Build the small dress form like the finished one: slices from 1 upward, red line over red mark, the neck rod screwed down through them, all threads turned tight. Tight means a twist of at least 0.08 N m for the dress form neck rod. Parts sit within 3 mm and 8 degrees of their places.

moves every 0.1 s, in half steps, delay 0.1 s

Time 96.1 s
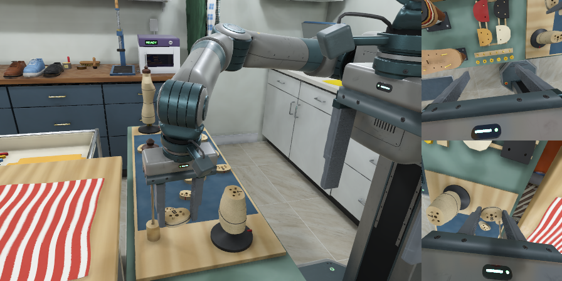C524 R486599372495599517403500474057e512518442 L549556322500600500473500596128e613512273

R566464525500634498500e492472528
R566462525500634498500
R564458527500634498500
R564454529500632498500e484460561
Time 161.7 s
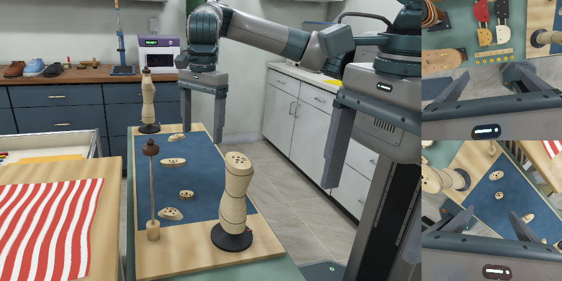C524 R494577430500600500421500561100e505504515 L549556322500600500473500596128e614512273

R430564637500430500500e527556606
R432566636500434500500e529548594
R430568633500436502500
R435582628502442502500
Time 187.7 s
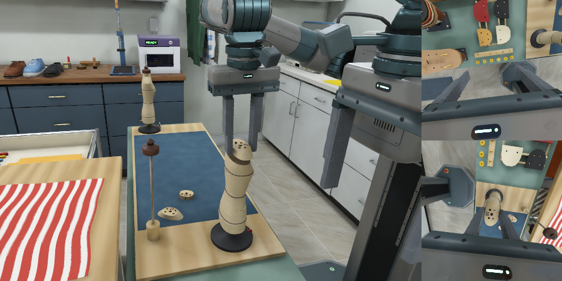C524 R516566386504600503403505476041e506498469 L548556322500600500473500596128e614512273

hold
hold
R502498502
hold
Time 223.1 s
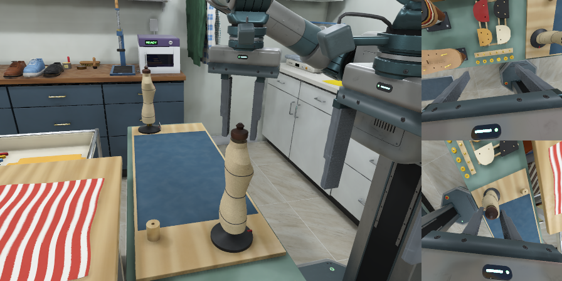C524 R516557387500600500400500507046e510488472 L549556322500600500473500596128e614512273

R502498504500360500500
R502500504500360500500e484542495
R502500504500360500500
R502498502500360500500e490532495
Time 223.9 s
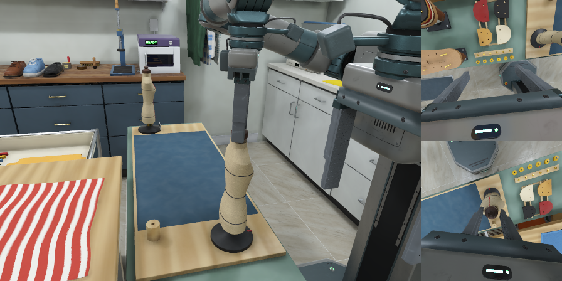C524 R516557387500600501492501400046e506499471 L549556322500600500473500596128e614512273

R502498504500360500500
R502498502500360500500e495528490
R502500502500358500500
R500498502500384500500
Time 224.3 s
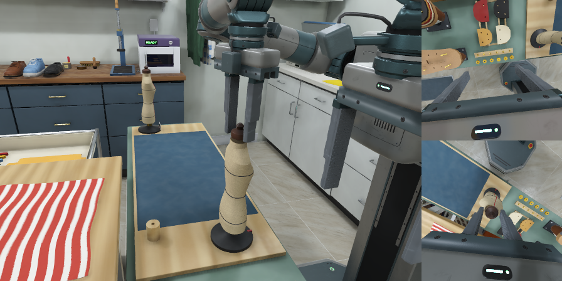C524 R516557387500600500575500434046e504505470 L549556322500600500473500596128e614512273

R502500502500428500500
hold
hold
hold
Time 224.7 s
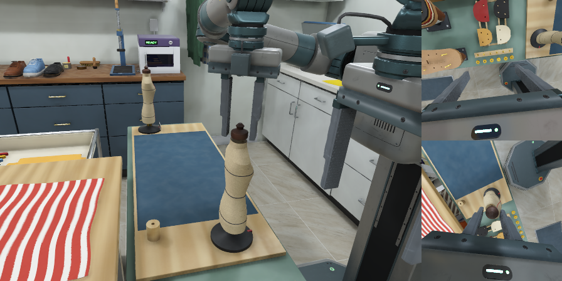C524 R516557387500600500596500471046e504507469 L549556322500600500473500596128e614512273

hold
R502498504498500500484
R504498506498508500500e502488506
R504498506500546500500e509456511
R502498506500592500500
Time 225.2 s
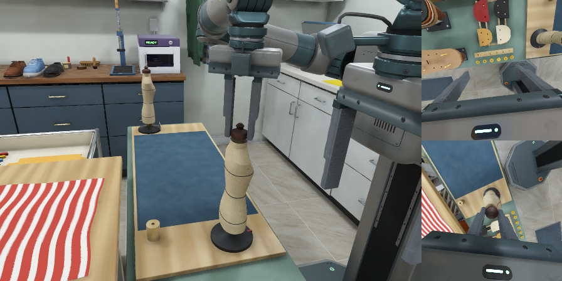C524 R516557387500600500595500470034e504507470 L549556322500600500473500596128e614512273

R502498506500628500500e512452507
R502498504500642500500
R502498504500646500500
R504498504500648500500e512466499
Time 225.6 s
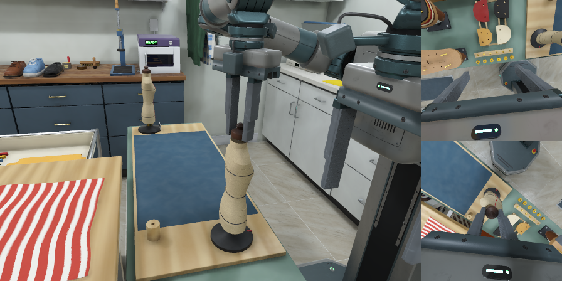C524 R516557387500600500552500414034e506497472 L549556322500600500473500596128e614512273

R504498504500644500500
R504498504500636500500
R504498504500632500500
R504498502500638500500
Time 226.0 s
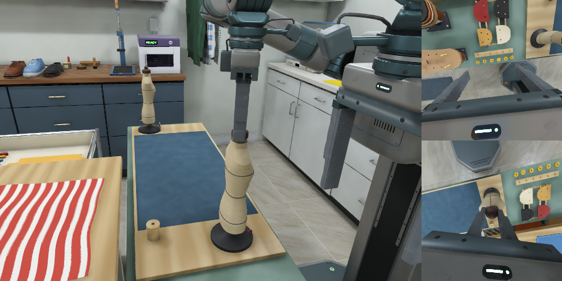C524 R516557388500600500480500402034e508493472 L549556322500600500473500596128e614512273

R504498502500644500500
R504498502500650500500e516464495
R504498502500650500500
R502498502500650500500e520458495
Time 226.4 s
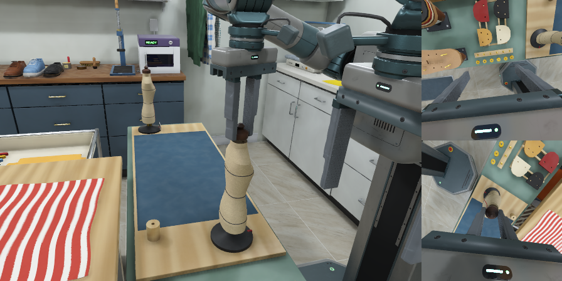C524 R516557388500600500414500449034e510488472 L548556322500600500473500596128e614512273

R502498500500650500500
R502498500500652500500e525454494
R502498500498652500500
R502498502498650500500e533448492
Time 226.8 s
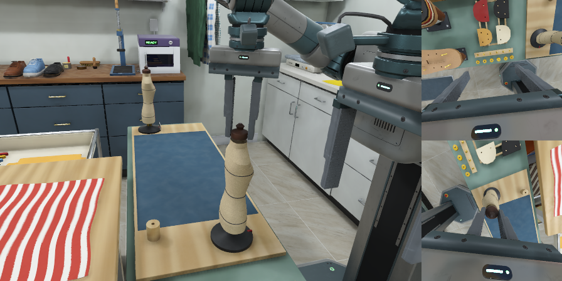C524 R516557388500600501411500545034e515478472 L549556322500600500473500596128e614512273

R500498502498636500500
R500498502500604500500
R500498502500576500500
R500498502500556500500
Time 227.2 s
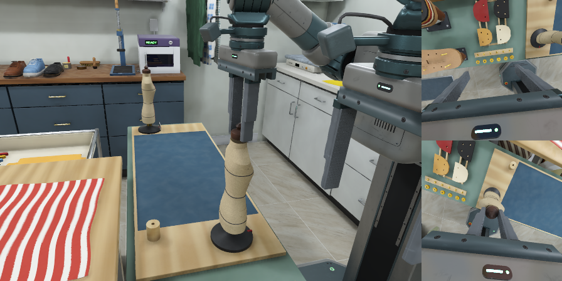C524 R516558387501600500465500594034e519471471 L549556322500600500473500596128e614512273

R500498502500552500500e515482491
R500498502500550502500
R500498502500564502500
R500498502500594502500e529466484
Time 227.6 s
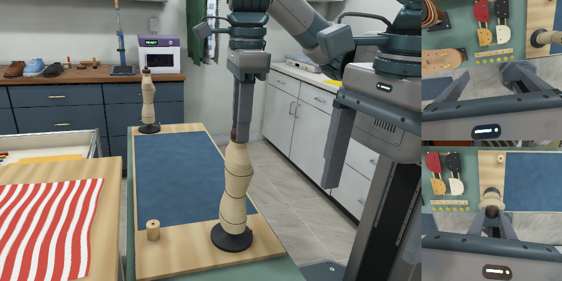C524 R516558387501600500492500600034e521468470 L549556322500600500473500596128e613512273

R500498504500624500500
R500498504500644500500e552448472
R500498504500630500500
R500498504500594502500e531474480
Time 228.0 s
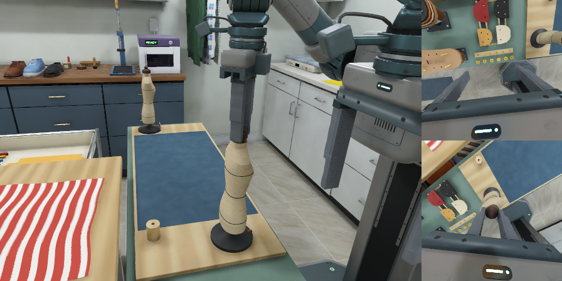C524 R516558387501600499562500578034e530459467 L549556322500600500473500596128e613512273

R500498504502552502500
hold
hold
hold
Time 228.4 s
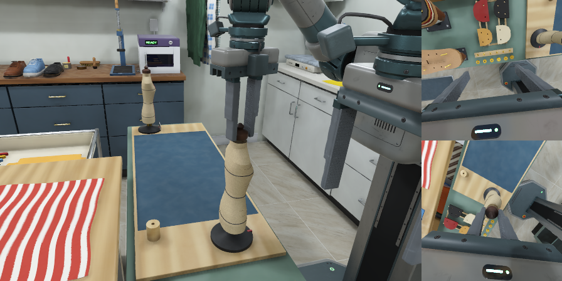C524 R516558387500600500584500554034e532458465 L549556322500600500473500596128e613512273

hold
R500498504500498500511
hold
R502498504
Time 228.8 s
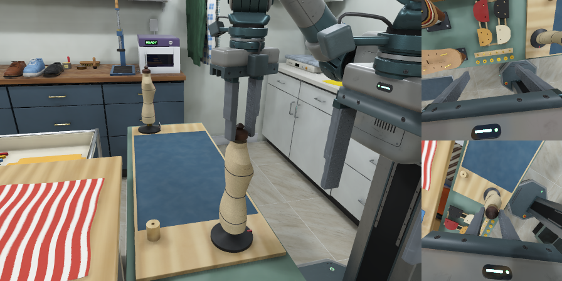C524 R516558387500600500584500554045e531458466 L549556322500600500473500596128e613512273

hold
R504498502500480500500
R502498502500436500500
R502498504500394500500
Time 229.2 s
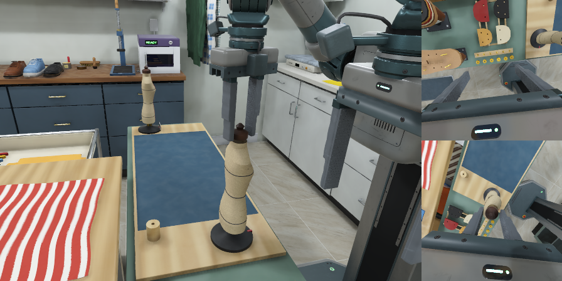C524 R516558387500600500583500556045e531458466 L549556322500600500473500596128e613512273

R500498504500368500500e448554520
R500498504500362500500
R502498502500360500500e455554513
R504498502500360500500
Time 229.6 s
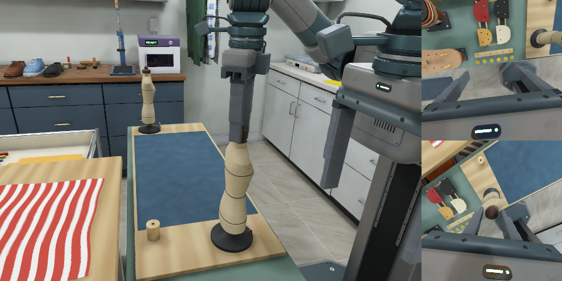C524 R516557387500600500528500596045e524466469 L548556322500600500473500596128e613512273

R504500502500358500500e461554507
R502500504500360500500
R502500504500360500500e470550504
R502498504500360500500
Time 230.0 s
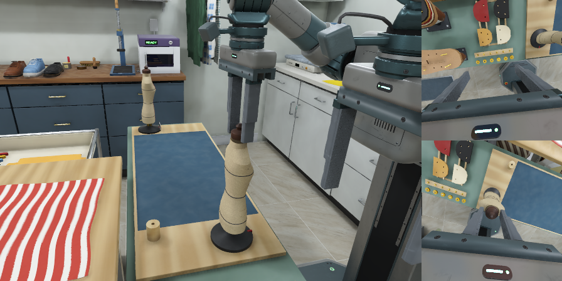C524 R516557387500600500448500585045e517475472 L549556322500600500473500596128e614512273

R502498502500358500500e474548498
R502498502500358500500
R502498502500360500500e478546496
R502500502500360500500
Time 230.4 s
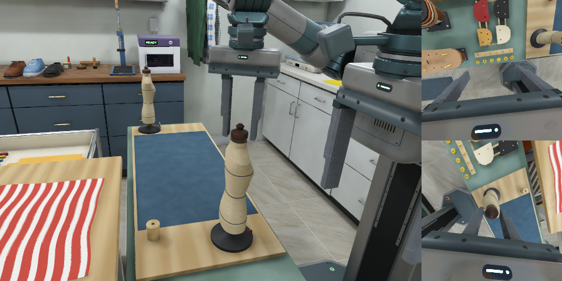C524 R516557387500600500400500509045e511485472 L549556322500600500473500596128e614512273

R502498504500360500500e482542495
R500498504500360500500
R502498504500360500500e486538495
R502500502500360500500
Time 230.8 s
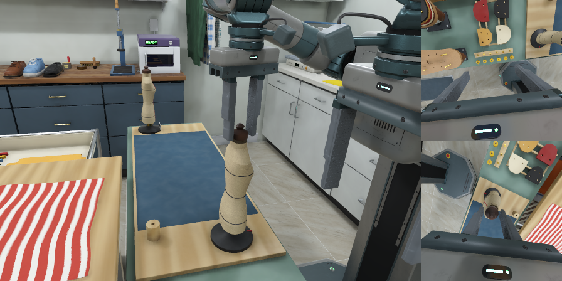C524 R516557388500600501426501433045e508492472 L549556322500600500473500596128e614512273

R502500502500358500500e488536493
R502498502500358500500
R502498502498358500500
R502498502498360500500e490534495
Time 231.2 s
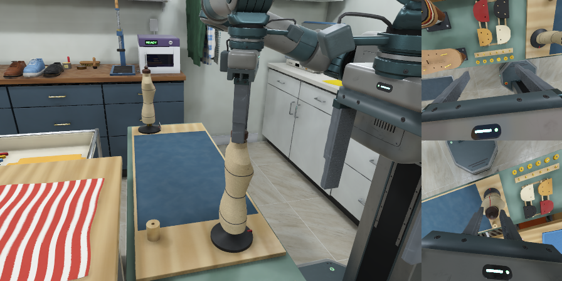C524 R516557388500600501500501400045e506498471 L549556322500600500473500596128e614512273

R502498502498360500500
R502498502500360500500
R502500502500358500500e492532493
R502498502500380502500
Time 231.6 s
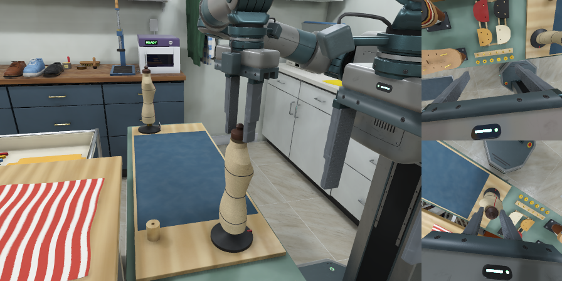C524 R516557387500600500574500433045e505504471 L549556322500600500473500596128e614512273

R502498504500424500500
R502498504500466500500
hold
hold
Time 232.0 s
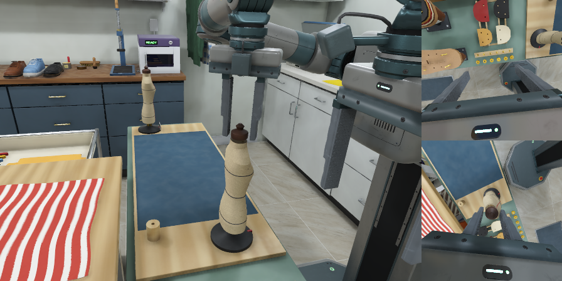C524 R516557388500600500596500471045e504505470 L549556322500600500473500596128e614512273

hold
R502498502500500500484
hold
hold
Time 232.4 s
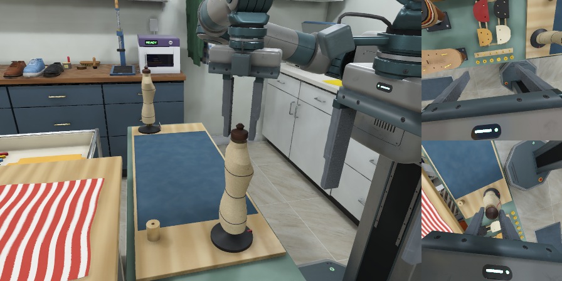C524 R516558387500600500596500471034e504505470 L549556322500600500473500596128e614512273

hold
R502498502500522500500e506476504
R502498504500566500500e512454507
R502498504500610502500
R502498504500634502500e512458505
